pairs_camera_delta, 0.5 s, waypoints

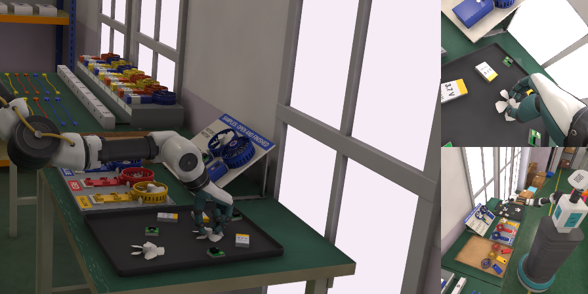R -27 194 1548, -10 95 28, 82 -8 57, 22, tips 15 28 124, 23 65 125, 6 65 125, -10 40 66, -22 39 60. Base. Camera 645, 9 -96 -28

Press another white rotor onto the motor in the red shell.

position x=+0 y=+0 z=+0 rotation rx=+0.0 ry=+0.6 rz=-0.4 grip=-12 thumb thumb_x=+0 thumb_y=+2 thumb_z=+0 index index_x=+0 index_y=-8 index_z=+0 middle middle_x=+0 middle_y=-8 middle_z=+0 ring ring_x=+0 ring_y=+0 ring_z=+0 little little_x=+0 little_y=+0 little_z=+0 | base forward=+0 left=+0 turn_left=+0.0
